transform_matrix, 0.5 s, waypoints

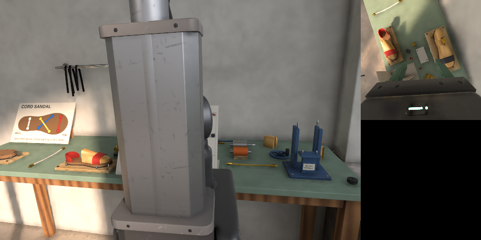R 607 304 262, 5 43 -90, 95 -31 -9, 76. Base. Camera -501 -93 458, 95 17 -25, 16 -99 -5
matrix: 0.315 0.948 0.052 0.607 0.848 -0.306 0.433 0.304 0.426 -0.092 -0.900 0.262; gripper: 0.076
base: 0.000 0.000 0.000

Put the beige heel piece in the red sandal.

matrix: 0.394 0.912 0.116 0.638 0.796 -0.402 0.452 0.106 0.459 -0.086 -0.885 0.228
